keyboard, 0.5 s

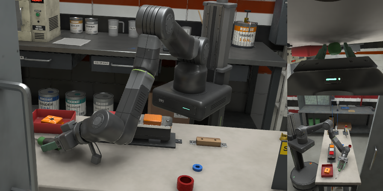R -264 530 932, -79 49 36, -42 0 -91, 56. Base. Camera 546, 2 36 93, 100 -5 0

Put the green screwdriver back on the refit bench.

> a2 r1 k10 l21 x40
